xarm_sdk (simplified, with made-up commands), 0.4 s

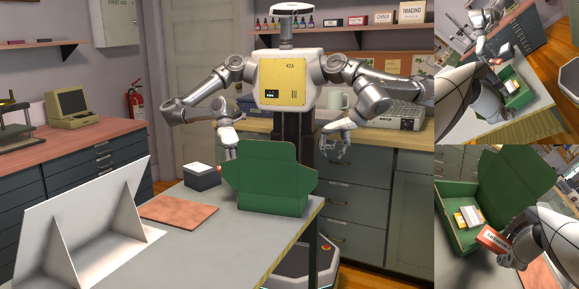R 594 -49 139, -1 0 -100, 81 58 -1, 35, tips 14 24 134, 25 75 135, 7 75 135, -12 74 132. L 561 296 205, 0 -9 -100, 3 100 -9, 15, tips 15 -29 134, 16 -73 136, 7 -47 80, -11 -43 71. Base. Camera 1818 476 637, -86 -42 -30, -42 91 -5
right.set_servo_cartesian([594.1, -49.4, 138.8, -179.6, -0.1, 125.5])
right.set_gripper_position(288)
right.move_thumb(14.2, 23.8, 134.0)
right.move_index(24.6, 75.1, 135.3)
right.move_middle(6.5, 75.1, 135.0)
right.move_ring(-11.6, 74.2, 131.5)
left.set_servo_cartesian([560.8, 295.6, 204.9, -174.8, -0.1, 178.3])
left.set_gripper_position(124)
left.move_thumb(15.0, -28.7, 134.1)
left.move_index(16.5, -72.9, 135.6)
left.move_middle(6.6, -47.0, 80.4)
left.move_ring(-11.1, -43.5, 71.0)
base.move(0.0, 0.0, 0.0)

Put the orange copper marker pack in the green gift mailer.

right.set_servo_cartesian([595.6, 47.3, 139.1, -179.7, 0.3, 114.5])
right.set_gripper_position(167)
right.move_thumb(14.2, 37.8, 131.0)
right.move_index(24.4, 68.0, 133.1)
right.move_middle(6.4, 70.7, 133.3)
right.move_ring(-11.5, 70.3, 130.8)
left.set_servo_cartesian([560.3, 296.0, 205.2, -174.8, 0.0, 178.3])
left.move_thumb(14.8, -28.7, 134.1)
left.move_index(16.0, -73.1, 134.8)
left.move_middle(7.0, -47.4, 80.6)
left.move_ring(-11.1, -43.5, 71.1)
base.move(0.0, -0.1, 0.0)
